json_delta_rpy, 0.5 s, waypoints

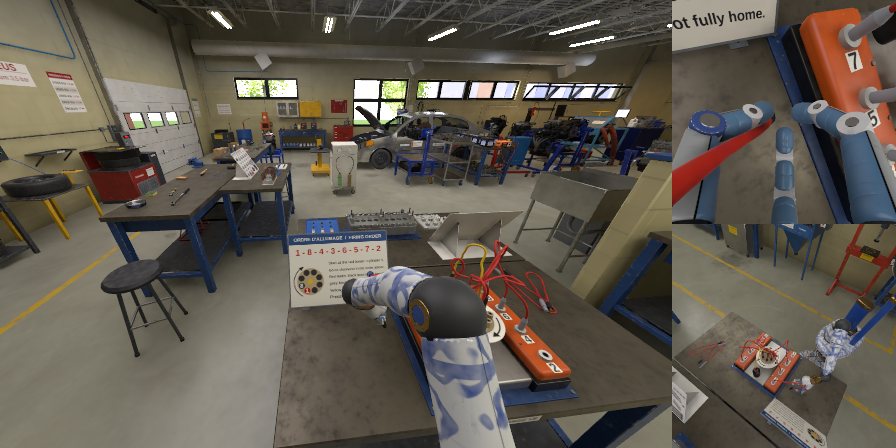R 628 154 115, 56 -33 -76, -45 -89 6, 20, tips 0 -20 146, 15 8 145, -14 9 146. Base. Camera 29 174 752, 86 22 -46, 25 -97 0

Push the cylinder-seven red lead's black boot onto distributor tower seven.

{"arm": {"position": {"x": -20.2, "y": -0.5, "z": -12.8}, "rotation": {"roll": -0.3, "pitch": -0.3, "yaw": 0.1}, "grip": 0.26, "thumb": {"thumb_x": 0.0, "thumb_y": -6.9, "thumb_z": 0.3}, "index": {"index_x": 7.7, "index_y": 4.9, "index_z": 1.3}, "middle": {"middle_x": -8.9, "middle_y": 4.2, "middle_z": 1.3}}, "base": {"forward": 0.1, "left": 0.0, "turn_left": 0.0}}
